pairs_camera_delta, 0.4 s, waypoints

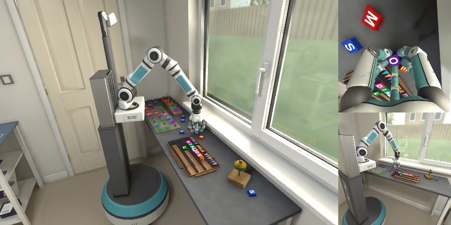R 206 135 1428, 6 90 42, 50 34 -80, 30, tips 0 -23 147, 22 -7 147, 14 19 147, -13 19 146, -22 -8 147. Base. Camera 776, -6 -90 -42

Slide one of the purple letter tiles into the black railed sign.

position x=-12 y=+11 z=-94 rotation rx=+0.2 ry=+0.9 rz=+0.8 grip=-13 thumb thumb_x=+0 thumb_y=+7 thumb_z=-3 index index_x=-11 index_y=+3 index_z=-5 middle middle_x=-6 middle_y=-8 middle_z=-5 ring ring_x=+5 ring_y=-8 ring_z=-5 little little_x=+10 little_y=+4 little_z=-5 | base forward=+0 left=+1 turn_left=+0.0
